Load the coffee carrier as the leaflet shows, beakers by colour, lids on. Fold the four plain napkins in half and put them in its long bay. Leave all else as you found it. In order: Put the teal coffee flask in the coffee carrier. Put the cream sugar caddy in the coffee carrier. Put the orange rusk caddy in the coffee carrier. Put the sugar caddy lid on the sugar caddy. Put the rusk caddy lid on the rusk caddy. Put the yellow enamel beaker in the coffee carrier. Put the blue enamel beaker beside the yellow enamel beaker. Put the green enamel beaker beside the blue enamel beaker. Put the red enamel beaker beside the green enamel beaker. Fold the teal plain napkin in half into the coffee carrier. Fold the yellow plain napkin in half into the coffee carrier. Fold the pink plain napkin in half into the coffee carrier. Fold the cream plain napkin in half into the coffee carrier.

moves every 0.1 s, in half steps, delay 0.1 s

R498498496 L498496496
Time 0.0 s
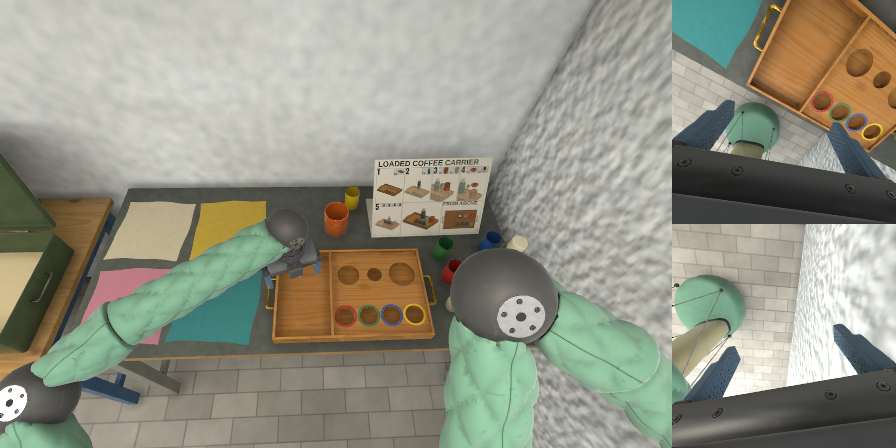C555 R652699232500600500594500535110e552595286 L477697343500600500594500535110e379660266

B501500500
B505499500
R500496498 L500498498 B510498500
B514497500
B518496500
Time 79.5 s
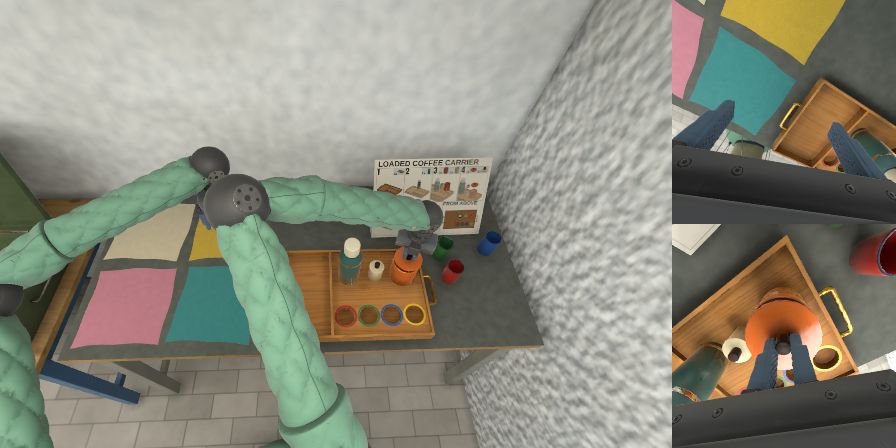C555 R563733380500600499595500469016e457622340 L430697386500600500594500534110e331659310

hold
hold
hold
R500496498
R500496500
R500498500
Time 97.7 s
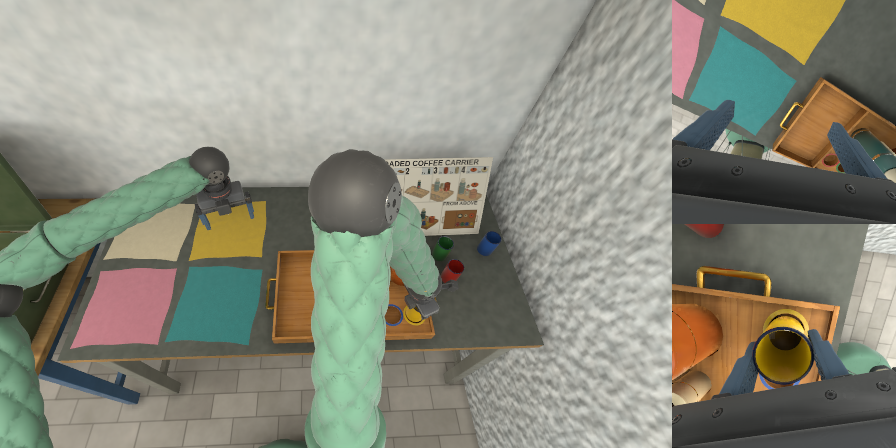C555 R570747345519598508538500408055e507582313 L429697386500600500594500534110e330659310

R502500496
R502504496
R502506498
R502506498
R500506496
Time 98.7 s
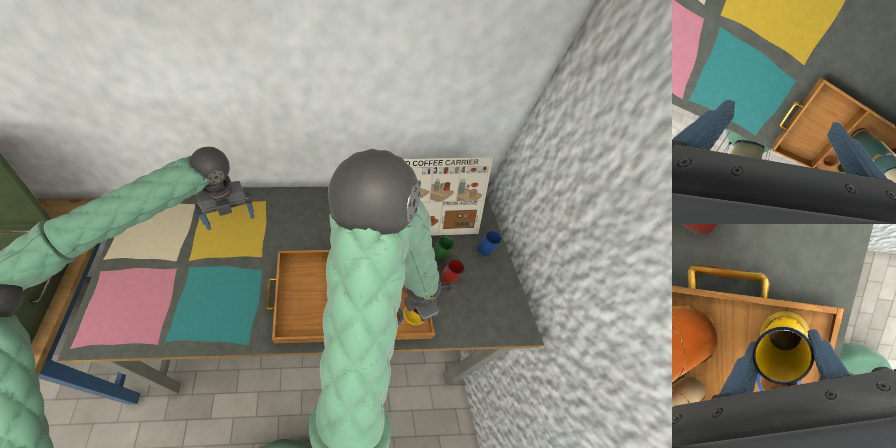C555 R571752345519598508538500408055e514583315 L429697386500600500594500534110e330659310

R500508496
R500506496
R500506496
R498496496
hold
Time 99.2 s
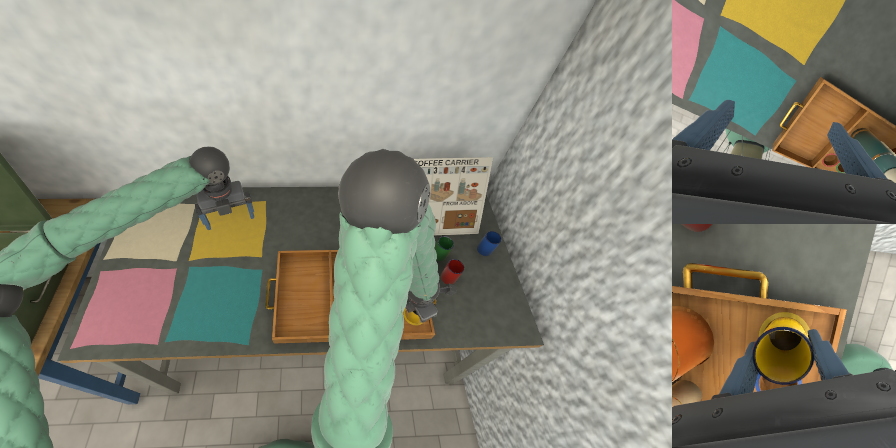C555 R570754344519598508539500408055e516583315 L429697386500600500594500534110e330659310

R500496498
hold
hold
hold
R500496498500500500519
hold
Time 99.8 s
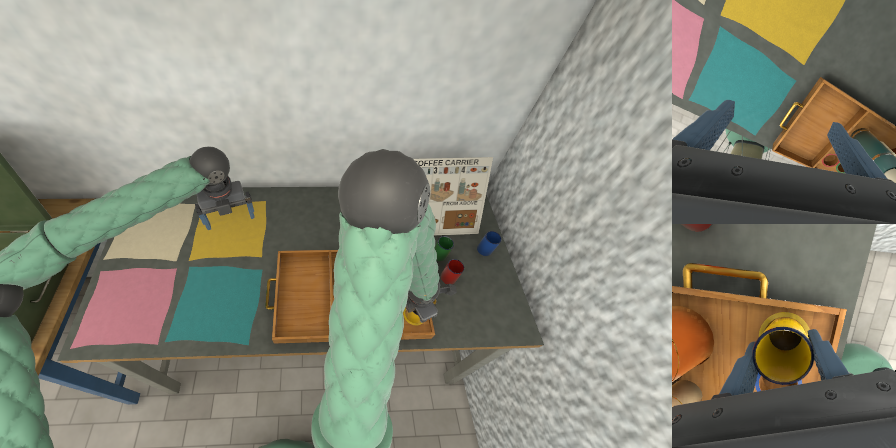C555 R571754344519598508538500408055e516583315 L430697386500600500594500534110e330659310

hold
hold
R500498496
hold
hold
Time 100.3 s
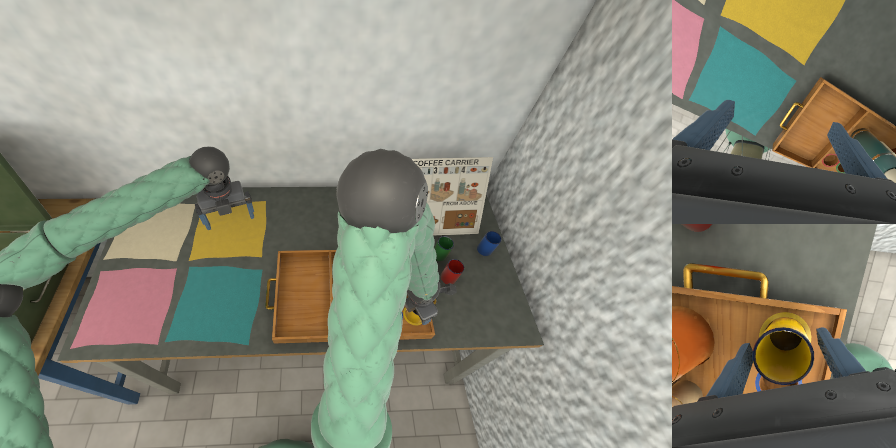C555 R571754345519598508539500408074e516584315 L429697386500600500594500534110e330659310

R498488498
R498476498
R498460496
R500446496
R504434500
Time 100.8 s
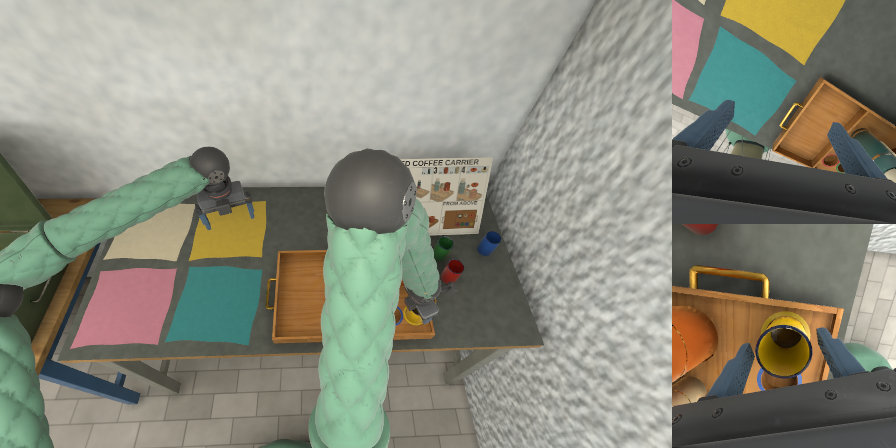C555 R570749344518598508538500408074e506582313 L429697386500600500594500534110e330659310

R511430505e411506498
R526438513498498504500e443512508
R545452521495496509500e479520524
R564468531493496513500e515528543
R575480538493494513500e542530552
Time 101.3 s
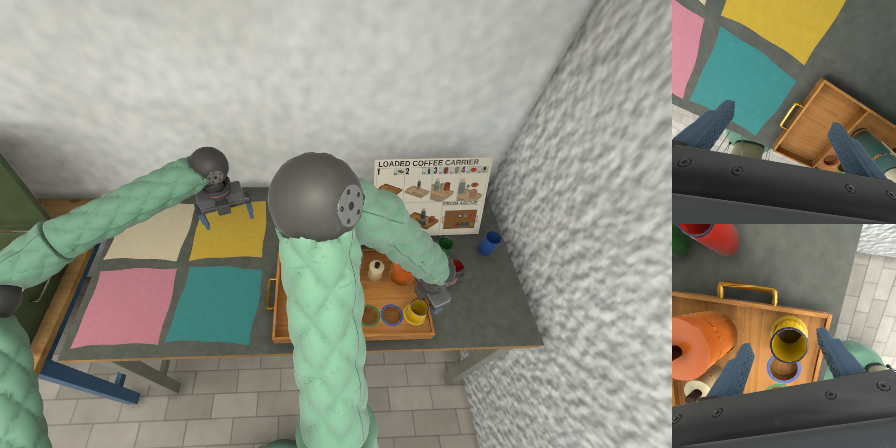C555 R577734348514599506540500408074e498583313 L429697386500600500594500534110e331659310

R579484544493494513500e556532554
R579484546493494513500
R578484550495494513500
R574486552497494508500e560542552
R573492557498496504500e556544550
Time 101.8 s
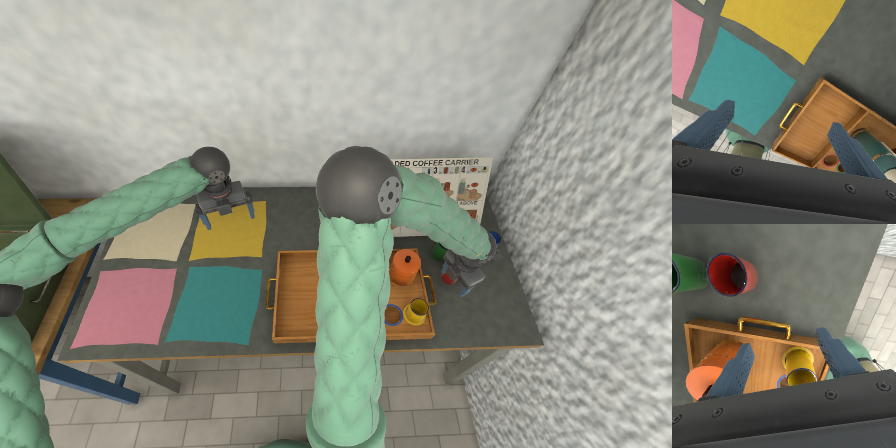C555 R597731361502600501545500411074e514589324 L430697386500600500594500534110e330659310

R571494563500500502500e552550553
R570498567e531566567
R570498569e520576576
R568498571e528576569
R568498569e544566554
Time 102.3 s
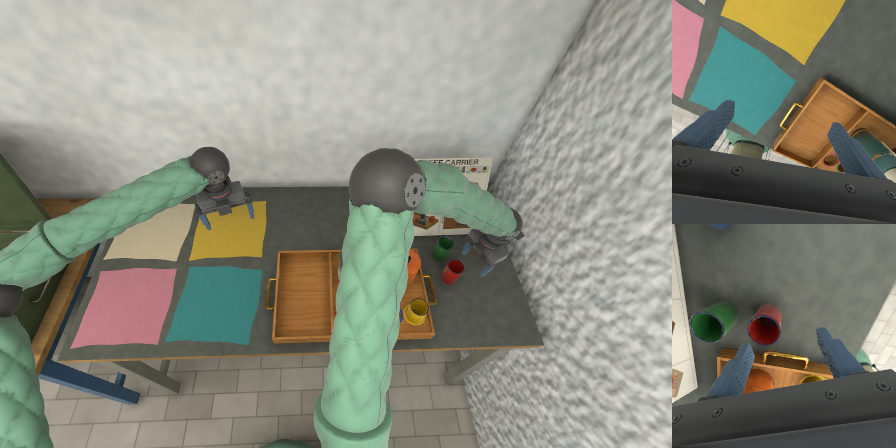C555 R616731378500600500545500411074e523603337 L430697386500600500594500534110e330659310

R568498567e551564545
R572496567e555566544
R568498567e557568542
R565502565e557570540
R561510564e559576540
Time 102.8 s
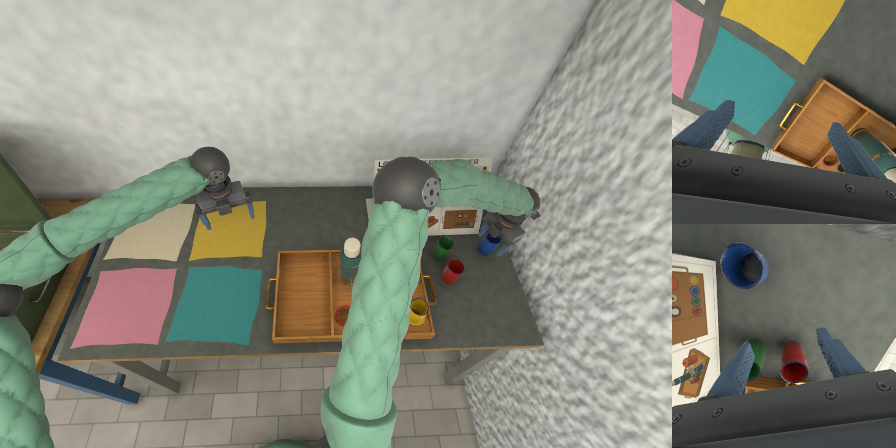C555 R634731396500600500545500411074e537616345 L430697386500600500594500534110e330659309

R554518556e554578538
R541526544e537582542
R532532533e521586546
R518526522e512570537
R509516513
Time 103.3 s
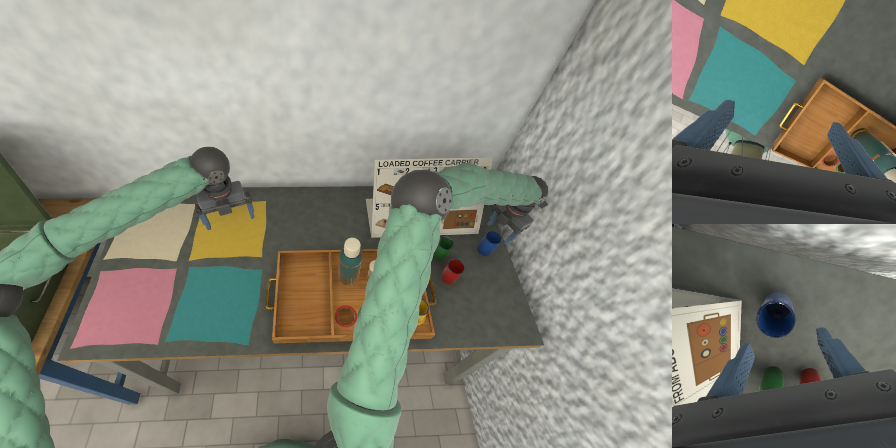C555 R646738409500600500545500411074e544631352 L430697386500600500594500534110e330659309

R502504504
hold
hold
hold
hold
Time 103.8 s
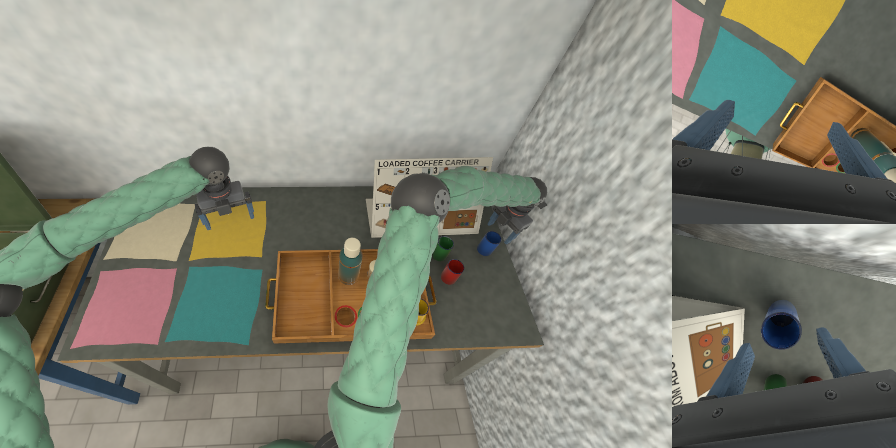C555 R647740410501600500545500411074e545632353 L429697386500600500594500534110e330659309

hold
R500502498
R498510498500498500500
R496522498
R496532500
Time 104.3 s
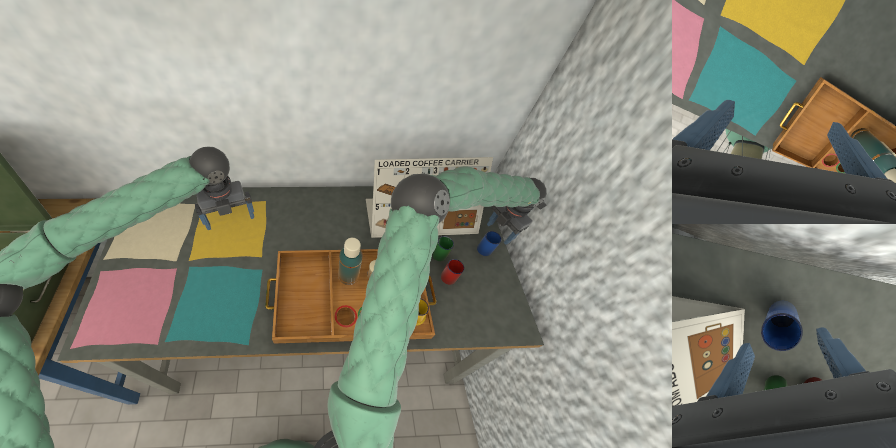C555 R647742410501600500546500411074e545634354 L429697386500600500594500534110e330659309

R496540500500500502500e516542516
R498544500e518542514
R500540496e516542514
R498536496e510544517
R498526496e508538515
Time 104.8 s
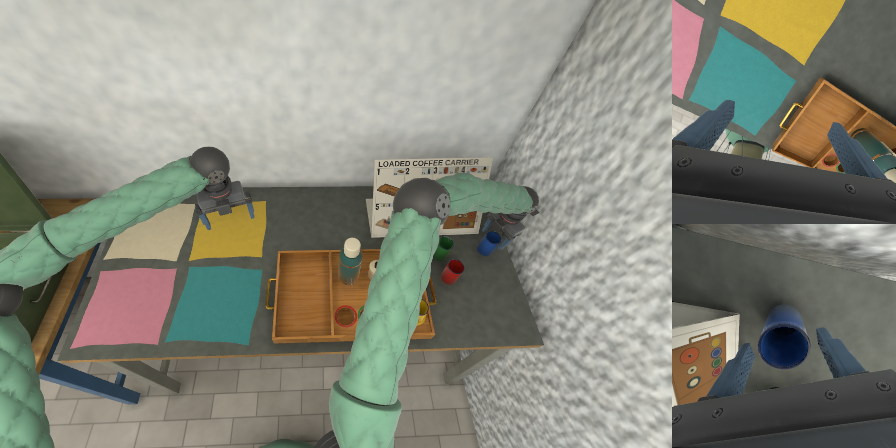C555 R646753411499600500546500411074e548639356 L430697386500600500594500534110e330659309

R498516498e507532513
Re507526509
hold
hold
hold
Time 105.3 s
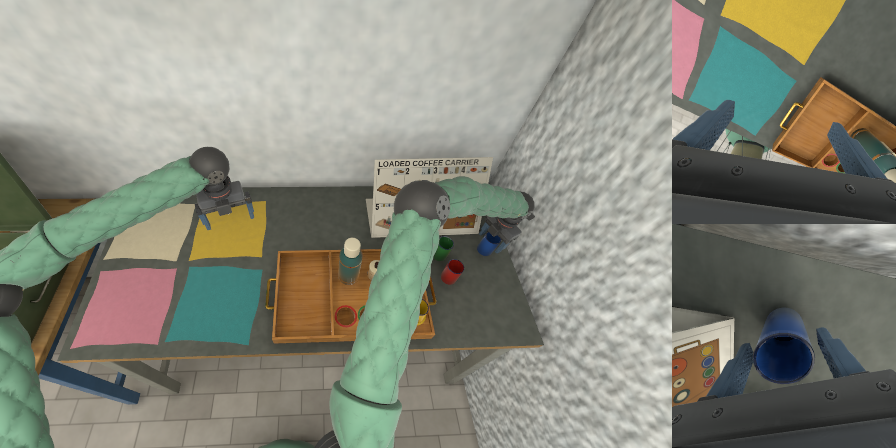C555 R646757411500600500546500411074e548640356 L429697386500600500594500534110e330659309

R500496498500500500460
R500496498500500500460
R498496496500500500460
R498496496500500500460
R498496496500500500490
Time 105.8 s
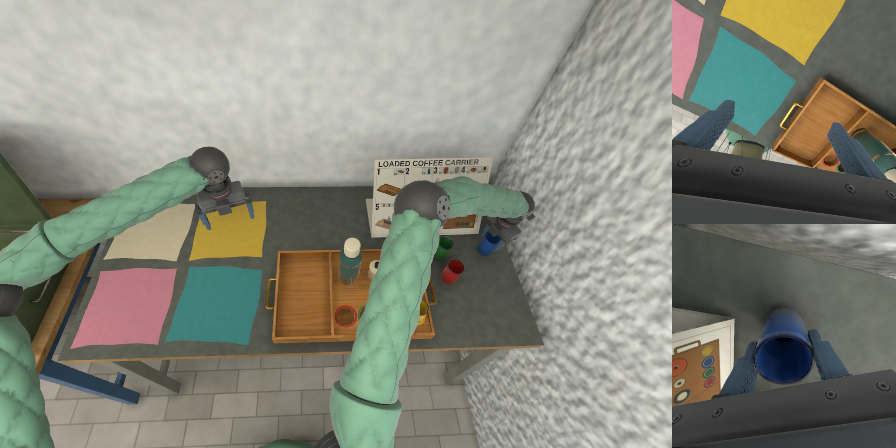C555 R646757411500600500546500411055e548641356 L429697386500600500594500534110e330659309

R500496498500500500490
R500496498500500500490
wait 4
R498488496
R498476496
R498456498
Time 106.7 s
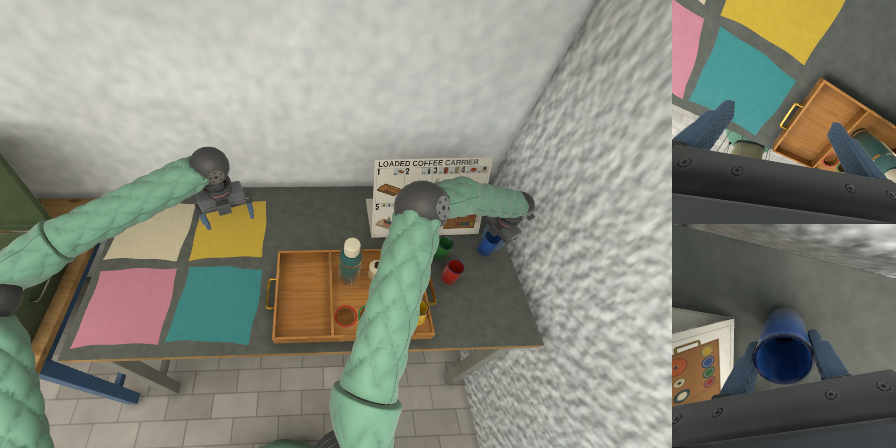C555 R646756411499600500546500411055e548640356 L430697386500600500594500534110e330659309

R498438498e494492499
R498424498e493484495
R498416496e493484495
R500414496e491484493
R495418492e489484493
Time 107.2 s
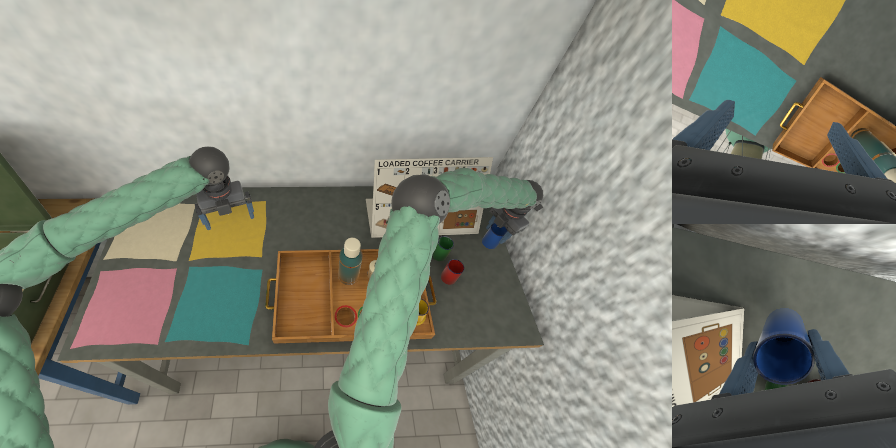C555 R646740411500600500546500411055e545631352 L429697386500600500594500534110e330659309

R486426483e481478494
R474444467e471476493
R462460448e461468490
R450474431e451466489
R439484420e444460486
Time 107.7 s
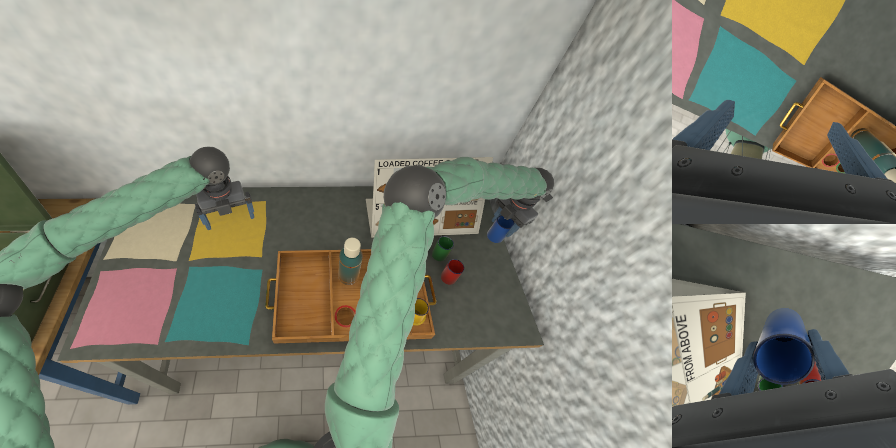C555 R640726403500600500546500411055e535618347 L429697386500600500594500534110e330659309

R436490414e444462484
R436492412e446464482
R436492412e448466482
R436494414e447468480
R434494415e447468478
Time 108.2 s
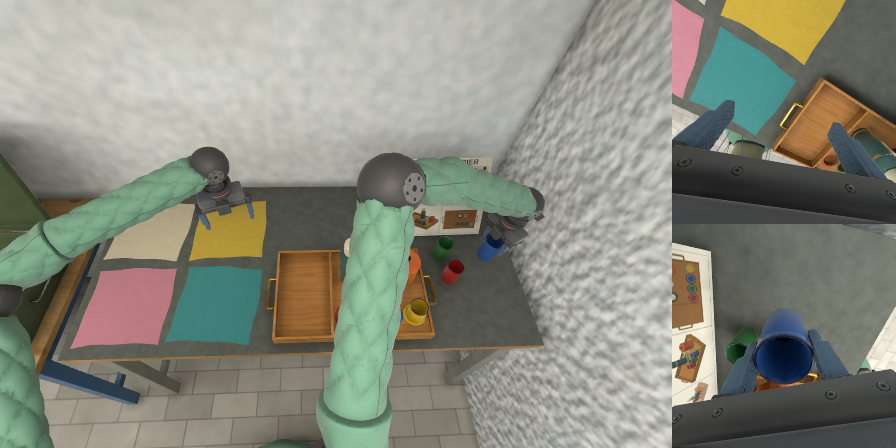C555 R624724382500600500546501411055e521604339 L429697386500600500594500534110e330659310

R437494416e449472477
R437492416e451472475
R433492419e449472475
R428494425e445476476
R421496438e437482479
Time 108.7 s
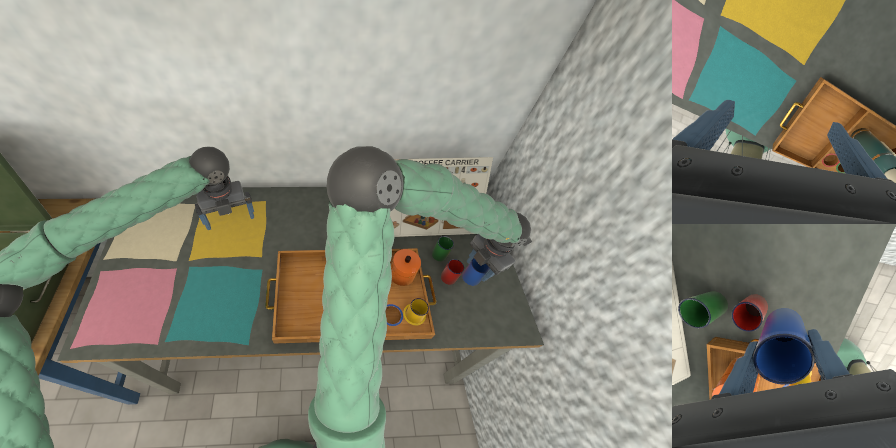C555 R608723361500600501546501411055e508594329 L429697386500600500594500534110e330659310

R412498449e429488479
R407496462e422492482
R402498470e418496483
R398498473e413498481
R396500473e411500477
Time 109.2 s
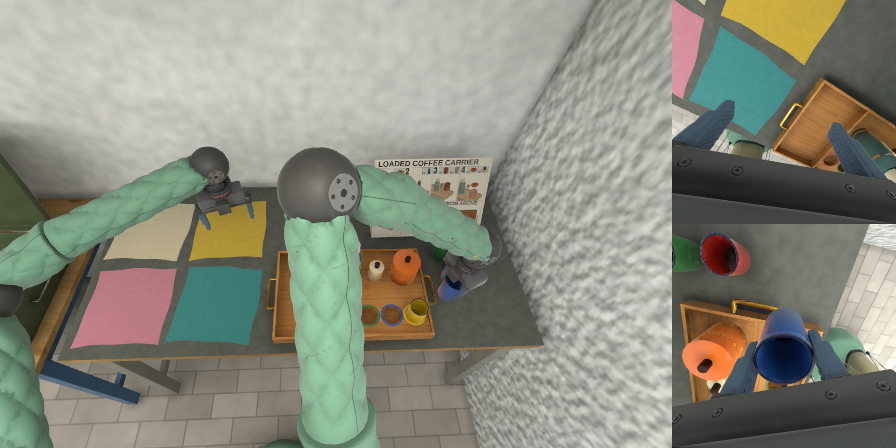C555 R584724351500600500546500411055e489589320 L429697386500600500594500534110e330659310

R398498473e413502473
R399500475e410506471
R407504476e419510475
R419512479e432512483
R440526482e458516499
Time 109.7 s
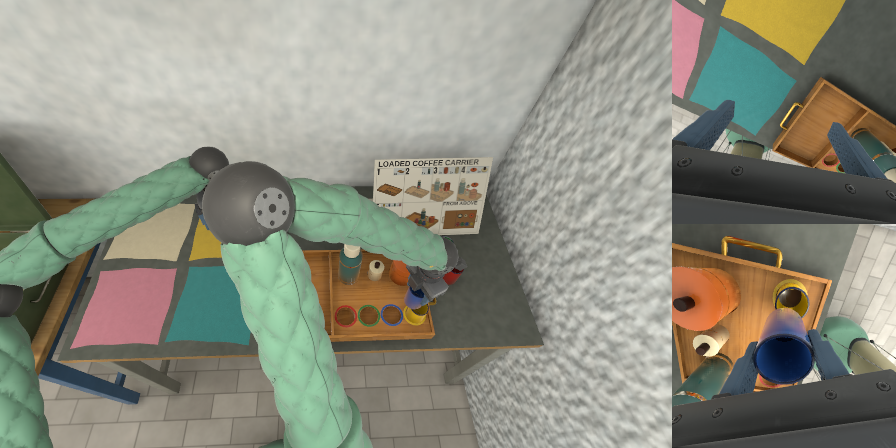C555 R559725345500600500546500411055e469588310 L429697386500600500594500534110e331659310

R459540488e482518516
R479554492e508522535
R492558497e523522546
R500558496e531522549
R500552498e531522545
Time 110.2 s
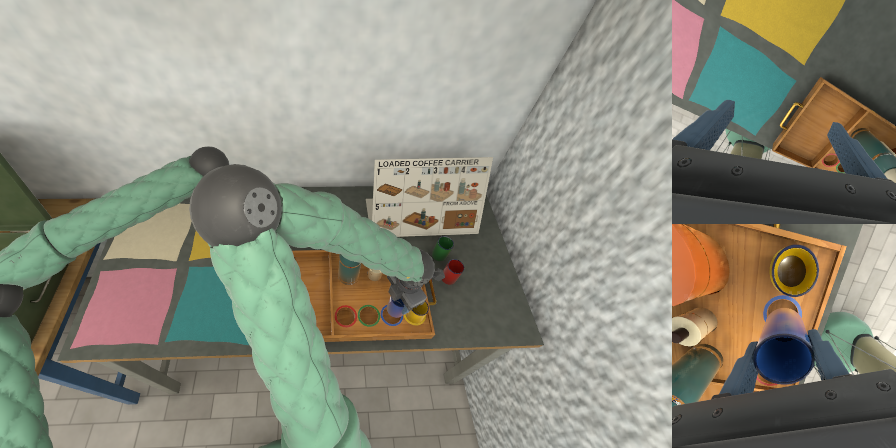C555 R551738343499600500546500411055e472590316 L430697386500600500594500534110e331659310

R500542498e524522540
R498530496e516520533
R500520496e509518525
R500510498e502516520
Re496514517
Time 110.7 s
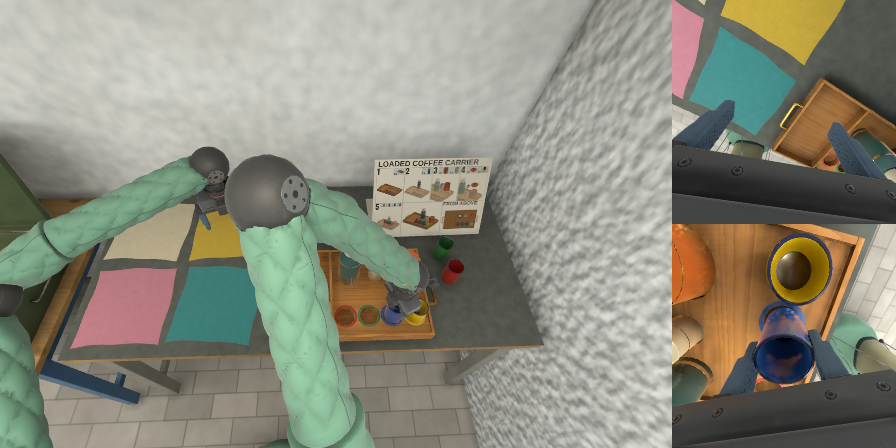C555 R552748343499600500546500411055e478593321 L429697386500600500594500534110e331659310

hold
hold
hold
R498498498
hold
R496502498
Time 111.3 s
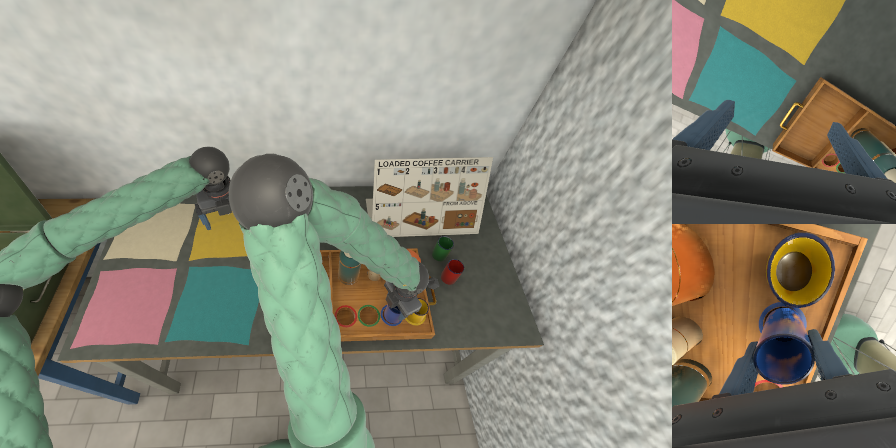C555 R551748343499600500546500411055e479593322 L429697386500600500594500534110e331659310

R496504498
R496506498
R500506498
R500508498
R500508498
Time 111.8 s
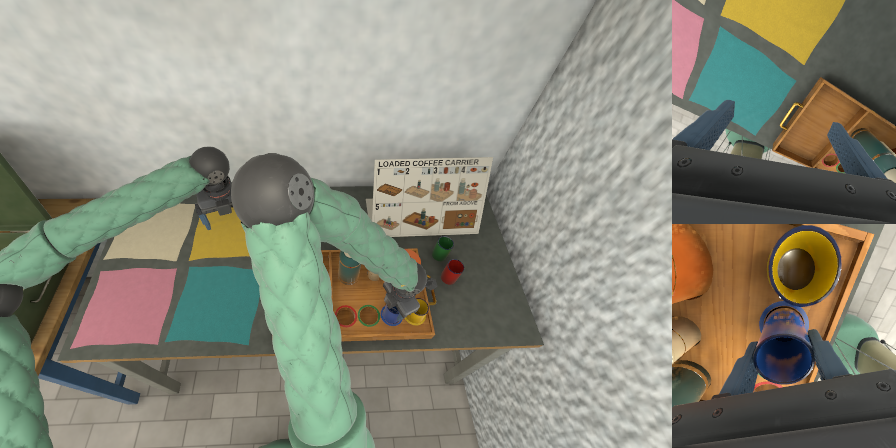C555 R551750344499600500546500411055e480593323 L429697386500600500594500534110e331659310

R500508498
R500506496
R500508496e502514516
R498508498e502514516
R498508498e500516516
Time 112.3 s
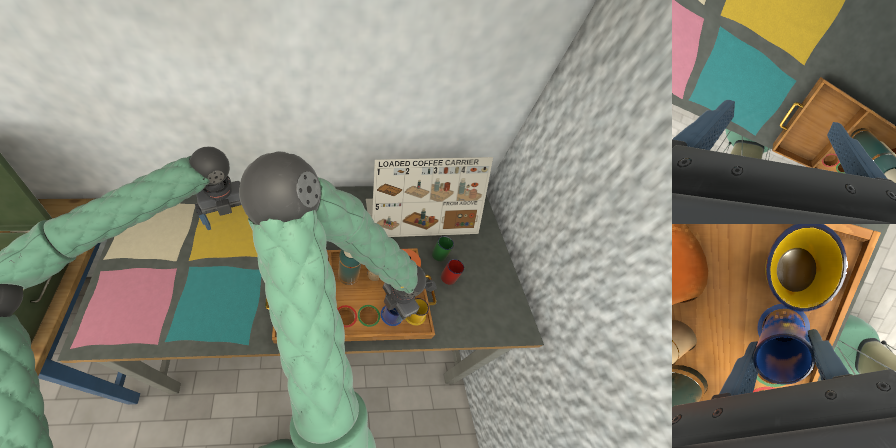C555 R551753344499600500546500411055e483594325 L429697386500600500594500534110e331659310

R500506498e498516518
R500496498
hold
hold
hold
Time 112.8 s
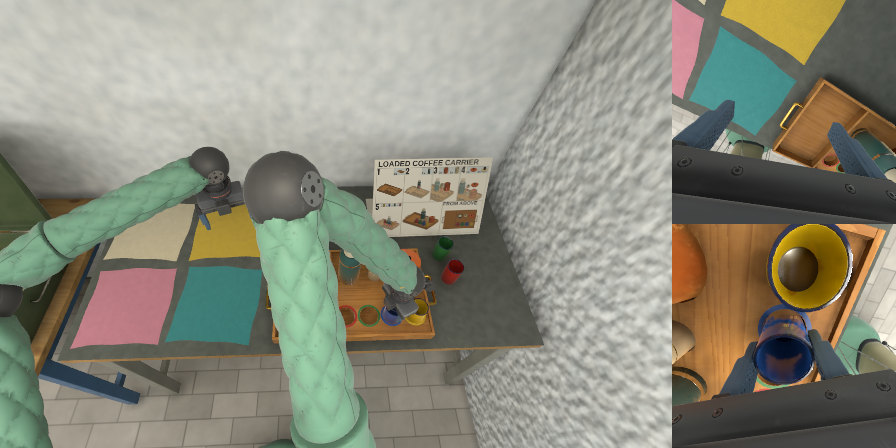C555 R551754344499600500546500411055e483594325 L429697386500600500594500534110e331659310

hold
hold
R500498496500500500519
hold
hold
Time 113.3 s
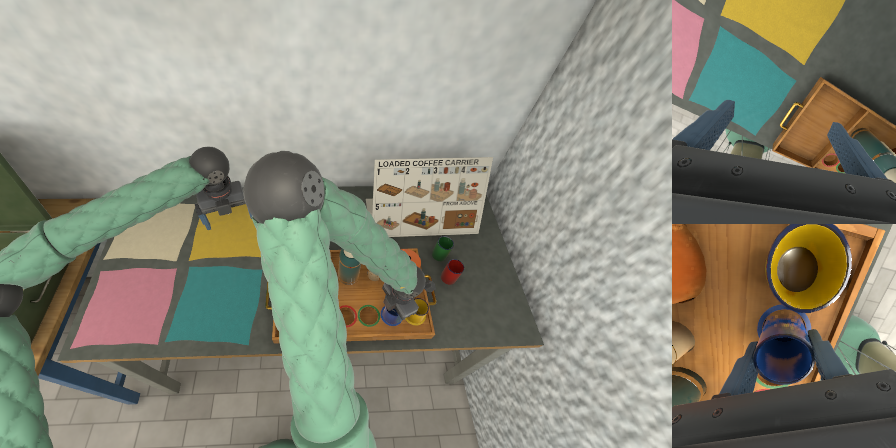C555 R551754344499600500546500411071e483594325 L429697386500600500594500534110e331659310

hold
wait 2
R500486496
R500476498
R498458498
R498444498
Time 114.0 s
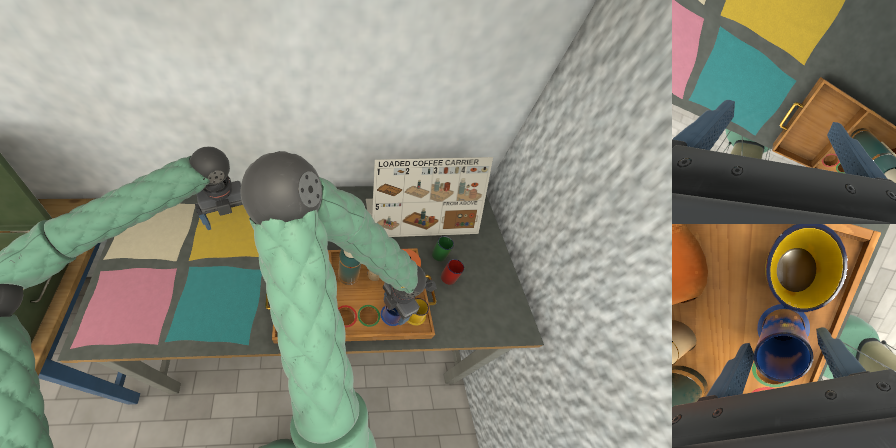C555 R551751344499600500546500411074e479593323 L430697386500600500594500534110e331659310

R506430499e447496472
R515428504e457496474
R534436512e479500490
R554448518500500498500e501506512
R575460526e527512529
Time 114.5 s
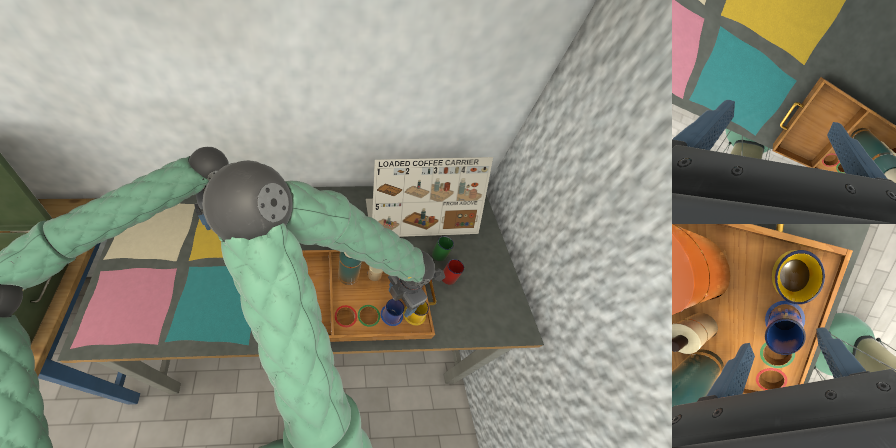C555 R556735346500600500546500411074e473590316 L429697386500600500594500534110e331659310

R586468533e545516539
R589474539e551522545
R585478545e549526547
R574482556e544532552
R566488569e540538556
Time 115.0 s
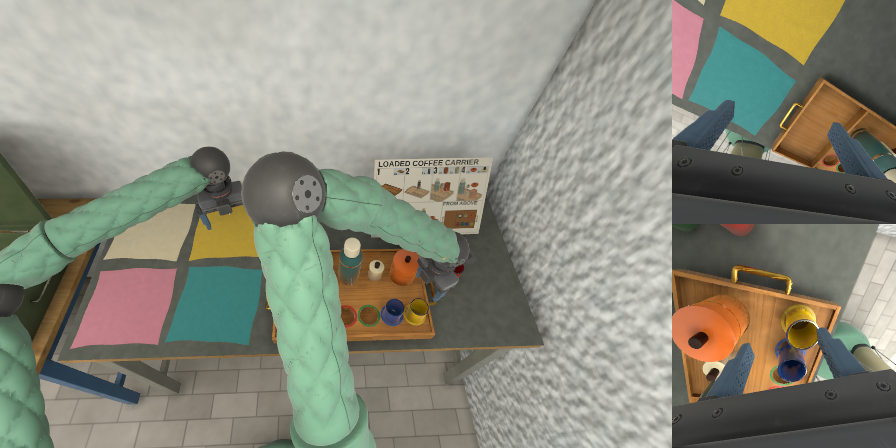C555 R577729356500600500546500411074e487593325 L430697386500600500594500534110e331659310

R557494578e535544559
R553498585e535550559
R552500591e535554559
R550500589e536554556
R547502585e538554554
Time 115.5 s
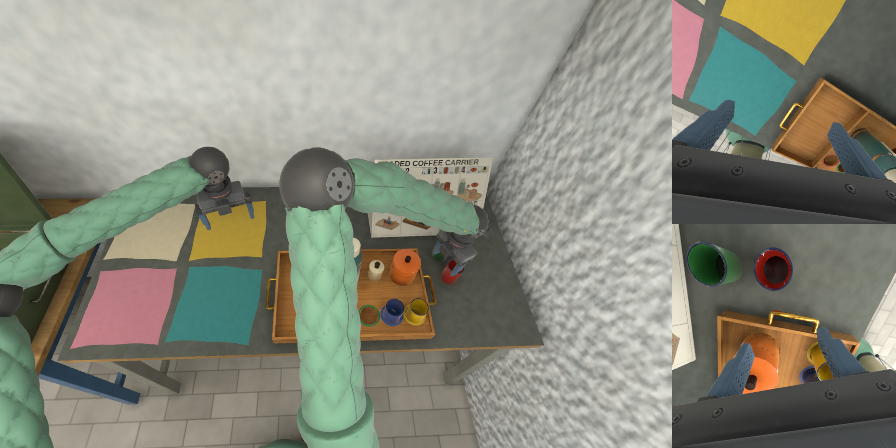C555 R592728378500600499546499411074e497603337 L429697386500600500594500534110e330659310

R543504584e538556554
R537516579e536560552
R525528568e531562549
R514538555e525560546
R506538540e518552538
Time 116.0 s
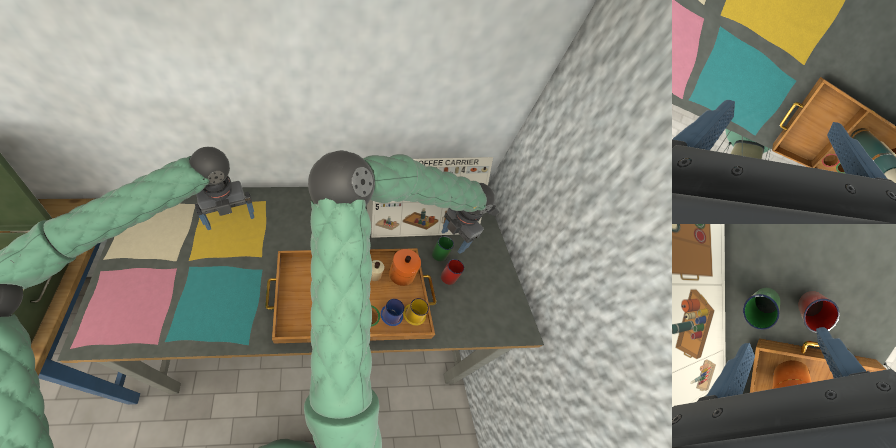C555 R602734398500600499546499411074e506614347 L430697386500600500594500534110e330659310

R501532526
R500520514
R500506504
hold
hold
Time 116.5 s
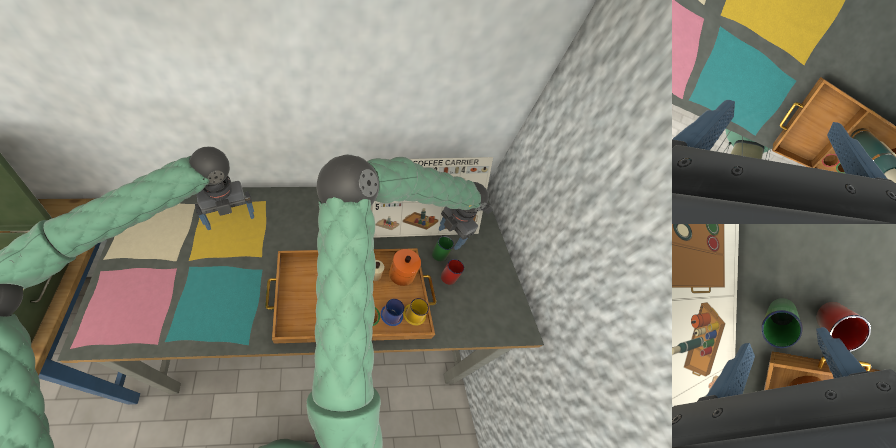C555 R602740404500600500546500411074e508618350 L429697386500600500594500534110e330659309

R498496498
hold
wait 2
R498494498
hold
hold
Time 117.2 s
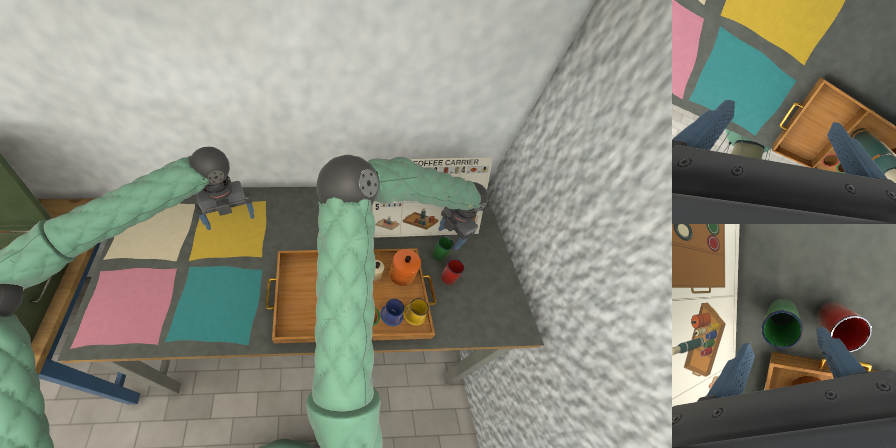C555 R602740404500600500546500411074e507618350 L430697386500600500594500534110e330659310

hold
R500504498
R500512498
R500522498
R498530498e510530519
R498538498e514534521
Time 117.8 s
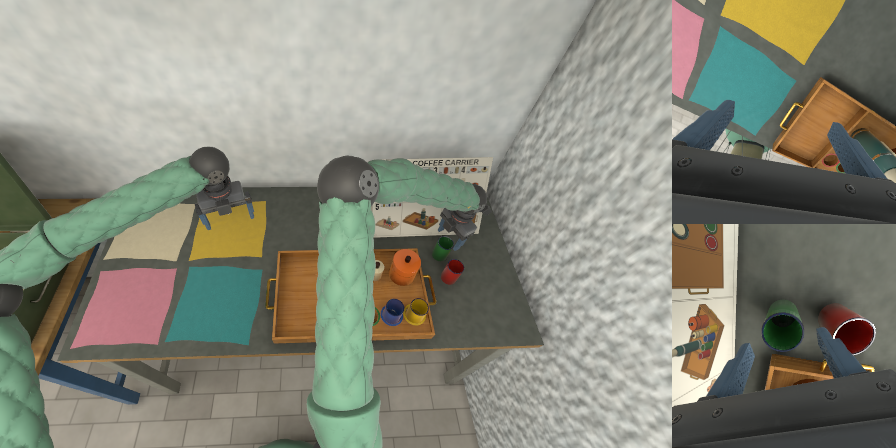C555 R602744404500600500546500411074e509621352 L429697386500600500594500534110e330659310

R500542498e515536523
R500540498
R500538498
R498528498
R500516496
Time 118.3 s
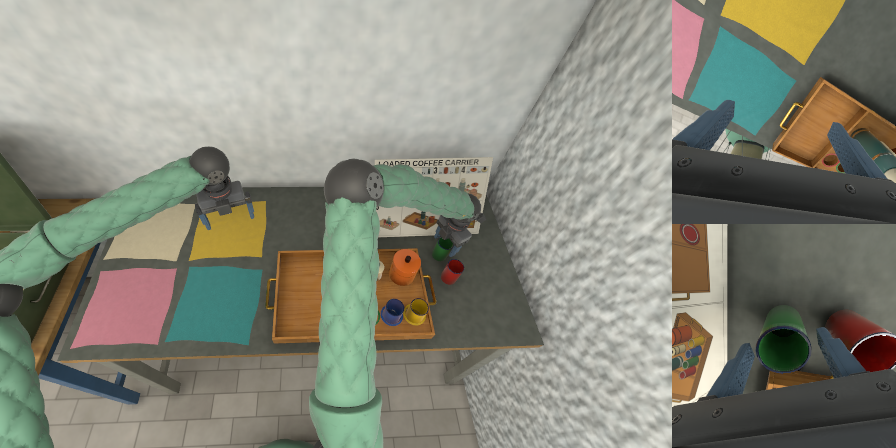C555 R602755404500600500546500411074e511626355 L430697386500600500594500534110e330659309

R498506496
hold
hold
hold
R500496498500500500460
R500496498500500500460
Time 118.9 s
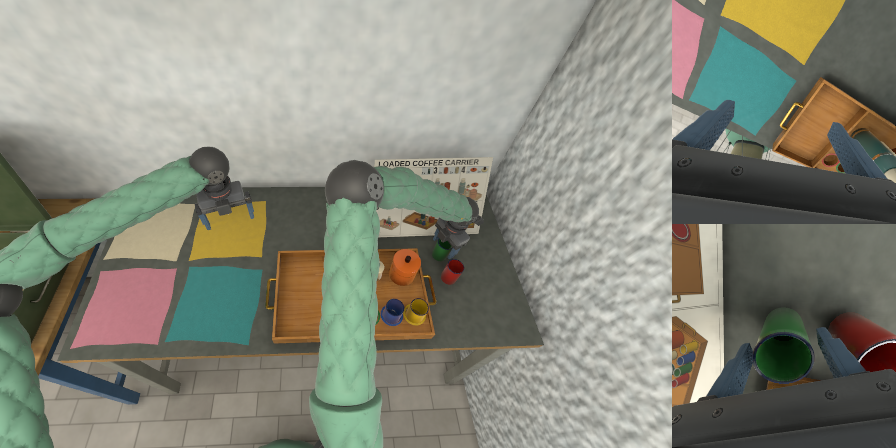C555 R602757404500600500546500411074e511627355 L429697386500600500594500534110e330659309

R500496498500500500460
R500494496502500500460
R500494496502500500490
R500494496500500500490
R498496498500500500490
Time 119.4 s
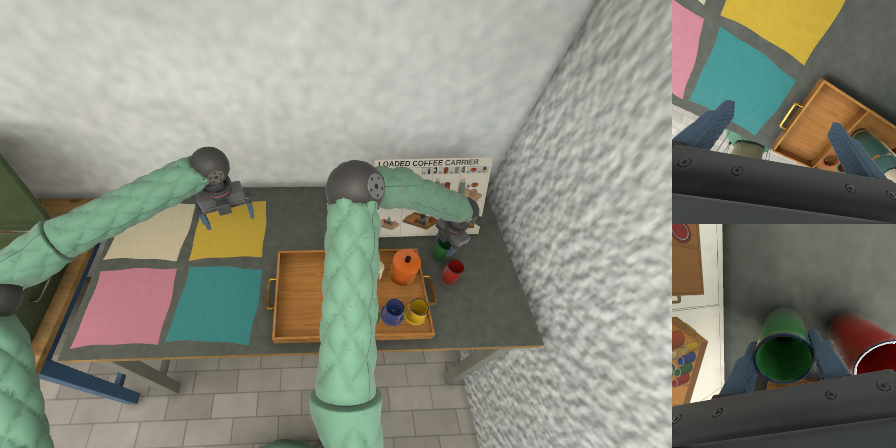C555 R602757404500600500546500411055e512626355 L430697386500600500594500534110e330659309

hold
hold
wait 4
Re505516510
Re516504502
Re528496497
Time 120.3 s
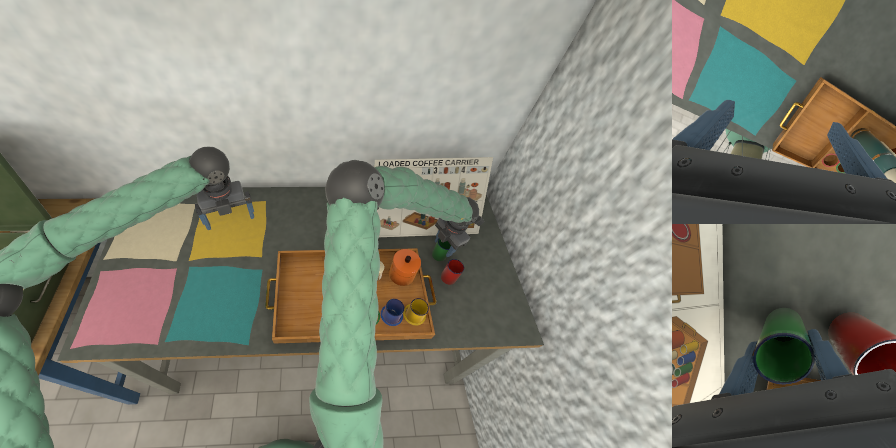C555 R602757404500600500546500411055e513625354 L429697386500600500594500534110e330659310

Re533492492
R500492498e528494495
R500484498e506506503
R500472498e487512509
R498456496e479508506
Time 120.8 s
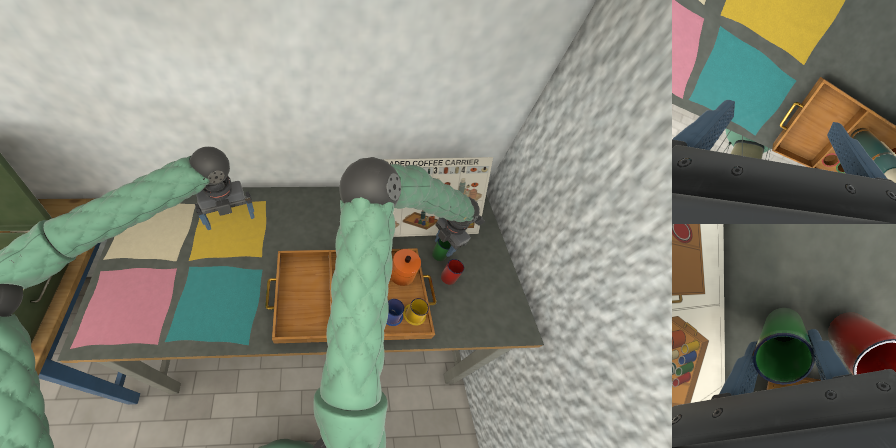C555 R602755404500600500546500411055e517620351 L430697386500600500594500534110e330659309

R498438498e480494498
R498424496e479486492
R500414496e479484488
R500414496e479484488
R499418492e481484488
